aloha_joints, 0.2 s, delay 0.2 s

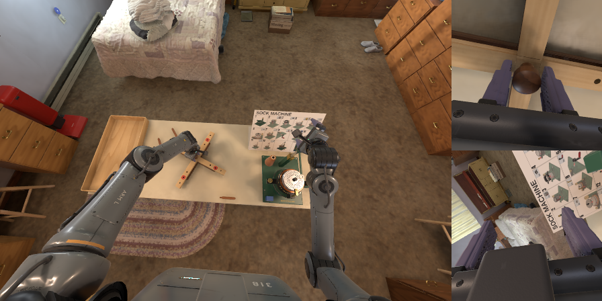R joints -3 13 0 121 2 -66 116, 551 -324 433, 79 -15 -59, -53 31 -79, 94. L joints 61 7 -136 34 -36 17 -156, 524 224 71, 0 0 -100, -92 40 0, 41. Torso joints 666. Base. Camera 216 4 1014, 36 2 -93, 7 -100 0
[1.061, 0.128, -2.366, 0.589, -0.635, 0.290, -2.722, 0.44, -0.053, 0.227, 0.007, 2.113, 0.043, -1.151, 2.031, 1.00, 0.666, 0.000, 0.000, 0.000]

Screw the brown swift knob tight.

[1.061, 0.127, -2.369, 0.588, -0.634, 0.292, -2.725, 0.01, -0.052, 0.227, 0.007, 2.113, 0.043, -1.151, 2.031, 1.00, 0.666, 0.000, 0.000, 0.000]
